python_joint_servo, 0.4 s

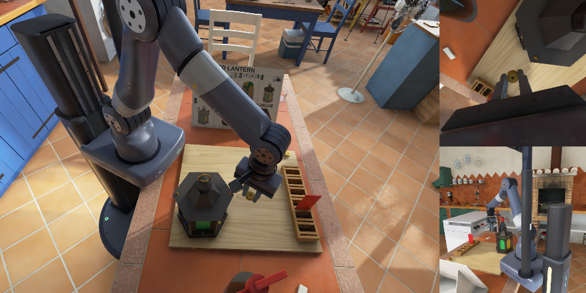R joints 4 32 87 1 61 -87, 509 -27 203, 0 1 -100, -99 12 0, 24. Torso joints 483. Base. Camera 521 -353 748, -24 61 -75, 89 45 8
arm.servo_j([0.066, 0.556, 1.511, 0.012, 1.069, -1.525])
arm.gripper.move(0.024)
torso.move(0.483)
base.move(0.000, 0.000, 0.000)

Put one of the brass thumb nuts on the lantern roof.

arm.servo_j([0.097, 0.409, 1.633, 0.010, 1.101, -1.828])
arm.gripper.move(0.000)
